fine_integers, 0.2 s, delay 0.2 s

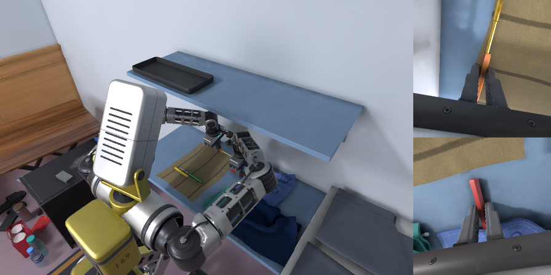R 544 -64 13, 0 0 -100, 100 1 0, 12. L 595 106 44, 24 0 -97, -97 1 -24, 12. Base. Camera -152 -477 873, 59 51 -63, 64 -76 -3
54354,-6367,1319,22106,22320,105,1161,59507,10582,4365,-20767,21033,-2580,1180,0,0,0

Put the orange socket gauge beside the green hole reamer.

54353,-6365,1317,22103,22317,107,0,53632,11842,4828,-21298,21544,-1622,34,-13,0,-3
